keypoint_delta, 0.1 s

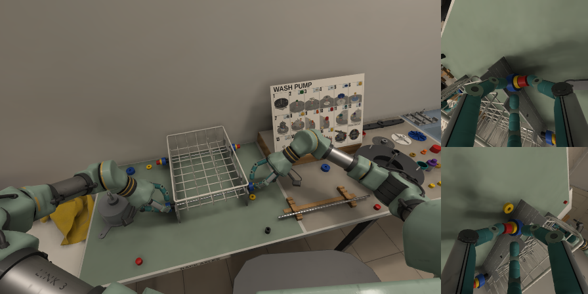R 125 644 481, -69 71 -17, -69 -71 -18, 32, tips 0 -29 147, 19 11 146, -19 11 146. L -212 646 388, 48 87 14, -83 50 -24, 35, tips 0 33 148, 19 -11 146, -19 -11 146. Base. Camera 1571, -1 69 72, 100 2 0

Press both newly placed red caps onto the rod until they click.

R516508504481480491507501497t500510497i494496497m507496497 L477507494528484506493501496t500485496i493504497m507504497 B500500500
